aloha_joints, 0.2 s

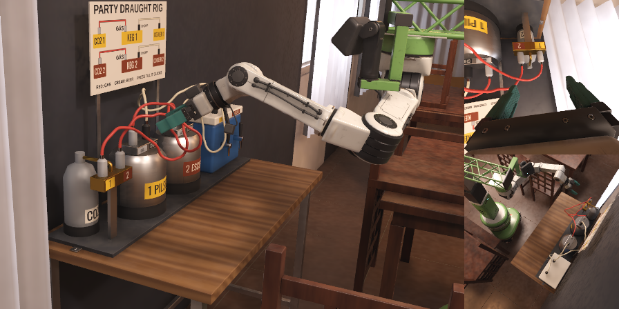R joints -80 79 70 94 -67 -54 -14, 922 283 363, 85 4 -53, -4 100 0, 94. Torso joints 425. Camera 591 1581 696, 12 -95 -29, -99 -14 6
[-1.401, 1.379, 1.221, 1.643, -1.161, -0.941, -0.253, 1.00, 0.425]

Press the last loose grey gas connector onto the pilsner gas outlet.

done
